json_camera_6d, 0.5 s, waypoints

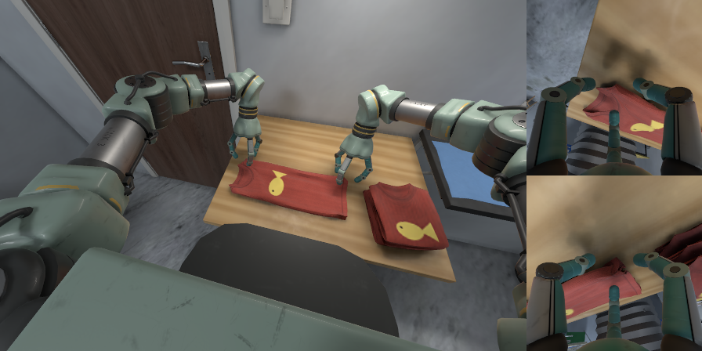R 276 3 640, -8 82 57, 29 57 -77, 62, tips 0 -39 146, 34 20 146, -34 19 146. L -62 -68 692, -8 81 57, 68 -37 63, 62, tips 0 39 146, 34 -19 147, -34 -20 146. Base. Camera 1350, 0 -59 -81
{"right": {"position": [0.276, 0.003, 0.640], "rotation": [0.952, -0.104, 0.288, 0.294, 0.569, -0.768], "gripper": 0.062, "thumb": [0.000, -0.039, 0.146], "index": [0.034, 0.020, 0.146], "middle": [-0.034, 0.019, 0.146]}, "left": {"position": [-0.062, -0.068, 0.692], "rotation": [-0.731, -0.442, 0.520, 0.677, -0.375, 0.633], "gripper": 0.062, "thumb": [0.000, 0.039, 0.146], "index": [0.034, -0.019, 0.147], "middle": [-0.034, -0.020, 0.146]}, "base": [0.000, 0.000, 0.000]}

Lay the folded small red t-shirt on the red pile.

{"right": {"position": [0.271, -0.032, 0.613], "rotation": [0.904, -0.276, 0.326, 0.425, 0.647, -0.633], "gripper": 0.062, "thumb": [0.000, -0.039, 0.147], "index": [0.034, 0.020, 0.146], "middle": [-0.034, 0.020, 0.147]}, "left": {"position": [-0.055, -0.092, 0.657], "rotation": [-0.825, -0.418, 0.380, 0.564, -0.569, 0.599], "gripper": 0.062, "thumb": [0.000, 0.039, 0.146], "index": [0.034, -0.020, 0.147], "middle": [-0.034, -0.020, 0.147]}, "base": [0.000, 0.000, 0.000]}
